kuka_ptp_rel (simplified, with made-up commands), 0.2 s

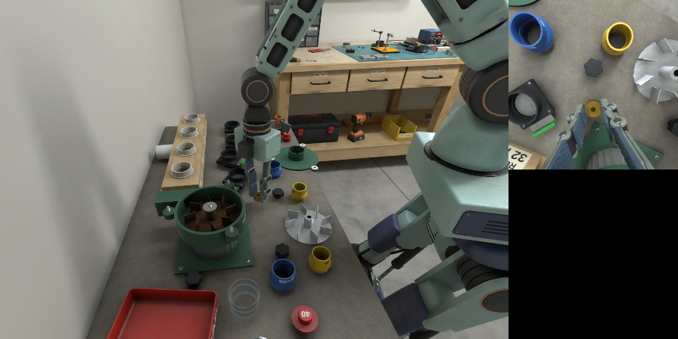R joints 11 37 15 115 -17 31 -45, 468 13 53, -1 1 -100, -87 49 1, 26. Torso joints 377. Base. Camera 356 551 505, 18 -80 -57, -98 -21 -2

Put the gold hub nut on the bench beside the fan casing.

PTP_REL {A1 -1.17, A2 2.28, A3 -1.30, A4 -0.12, A5 -1.03, A6 -2.37, A7 1.31}
GRIP(0.1)
